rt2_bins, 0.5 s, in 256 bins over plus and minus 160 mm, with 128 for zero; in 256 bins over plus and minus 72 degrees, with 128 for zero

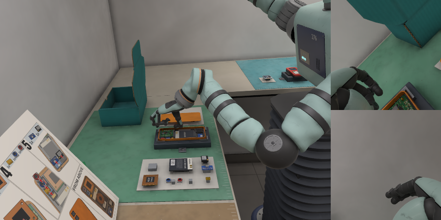R 466 -46 449, 40 75 -52, 91 -37 17, 81, tips 13 -10 103, 18 89 104, 3 90 105. L 576 64 44, 10 -7 -99, -99 3 -10, 31, tips 13 -10 91, 13 -70 91, 5 -37 62. Camera 514 847 480, 7 -90 -42, -100 -4 -8

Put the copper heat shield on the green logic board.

0 128 128 128 128 128 128 0 128 128 128 128 128 128 128 128 128 136 177 133 130 131 129 156 128 128 128 128 128 128 128 128 128
